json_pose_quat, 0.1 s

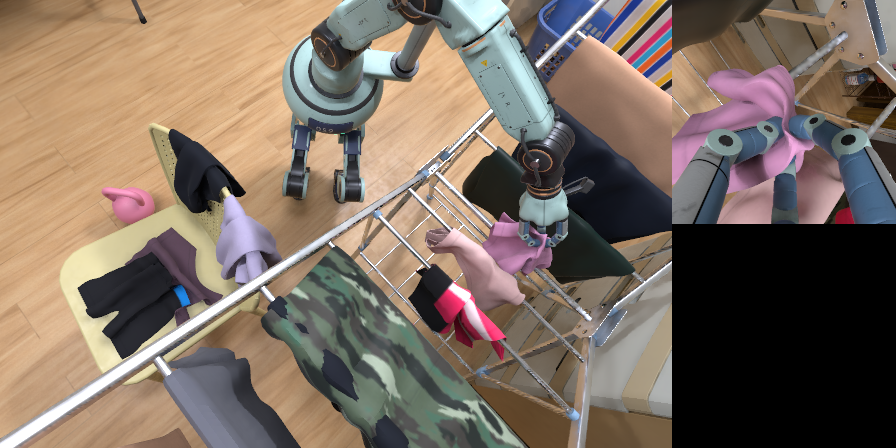R 481 473 828, 39 44 -80, 91 -30 28, 3, tips 0 -5 147, 9 8 148, -10 7 147. Camera 745 -54 1552, -34 8 -94, -4 99 10
{"arm": {"position": [0.481, 0.473, 0.828], "rotation": [0.054, -0.744, -0.591, -0.308], "gripper": 0.003, "thumb": [0.000, -0.005, 0.147], "index": [0.009, 0.008, 0.148], "middle": [-0.010, 0.007, 0.147]}}

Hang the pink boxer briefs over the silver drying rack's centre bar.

{"arm": {"position": [0.482, 0.474, 0.810], "rotation": [0.048, -0.749, -0.587, -0.304], "gripper": 0.037, "thumb": [0.000, 0.024, 0.127], "index": [-0.026, -0.015, 0.117], "middle": [0.024, -0.013, 0.118]}}
